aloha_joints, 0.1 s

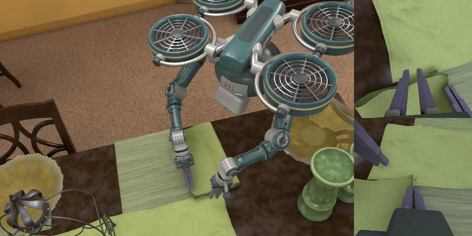R joints 47 20 -64 68 55 -41 -7, 477 -24 56, 45 47 -76, 72 -69 0, 3. L joints 50 14 -51 62 45 -74 -105, 464 90 56, 25 -19 -95, 64 -71 31, 16. Torso joints 565. Camera 976 459 1510, -43 -41 -80, -56 82 -12
[0.873, 0.251, -0.883, 1.081, 0.791, -1.284, -1.825, 0.20, 0.822, 0.352, -1.118, 1.191, 0.957, -0.723, -0.122, 0.04, 0.565]

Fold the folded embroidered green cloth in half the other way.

[0.873, 0.250, -0.883, 1.081, 0.791, -1.284, -1.825, 0.20, 0.848, 0.370, -1.124, 1.247, 1.029, -0.771, -0.197, 0.05, 0.565]
